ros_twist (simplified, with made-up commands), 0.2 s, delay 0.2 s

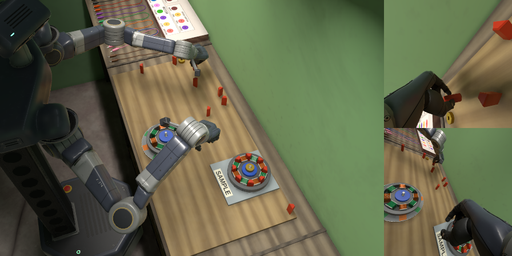R 504 -278 999, 0 0 -100, 71 71 0, 10, tips 15 29 124, 15 65 125, 7 43 74, -10 40 66, -21 39 59. L 680 243 866, -8 46 -88, -98 -18 0, 4, tips 16 -33 124, 16 -59 126, 7 -45 64, -10 -42 57, -22 -42 52. Base. Camera 221 -947 2011, 22 58 -79, 94 -34 0

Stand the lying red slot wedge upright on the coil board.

right_twist: {linear: {x: 0.000, y: -0.002, z: -0.001}, angular: {x: 0.00, y: 0.00, z: 0.00}}
right_gripper: {position: 0.010}
right_thumb: {thumb_x: 0.000, thumb_y: 0.000, thumb_z: 0.000}
right_index: {index_x: 0.000, index_y: 0.000, index_z: 0.000}
right_middle: {middle_x: 0.000, middle_y: 0.000, middle_z: 0.000}
right_ring: {ring_x: 0.000, ring_y: 0.000, ring_z: 0.000}
right_little: {little_x: 0.000, little_y: 0.000, little_z: 0.000}
left_twist: {linear: {x: -0.021, y: 0.007, z: -0.011}, angular: {x: 0.40, y: 0.07, z: 0.00}}
left_gripper: {position: 0.000}
left_thumb: {thumb_x: 0.000, thumb_y: 0.000, thumb_z: 0.000}
left_index: {index_x: 0.000, index_y: 0.000, index_z: 0.000}
left_middle: {middle_x: 0.000, middle_y: 0.005, middle_z: 0.004}
left_ring: {ring_x: 0.000, ring_y: 0.000, ring_z: 0.000}
left_little: {little_x: 0.000, little_y: 0.000, little_z: 0.000}
cmd_vel: {linear: {x: 0.000, y: 0.000}, angular: {z: 0.00}}
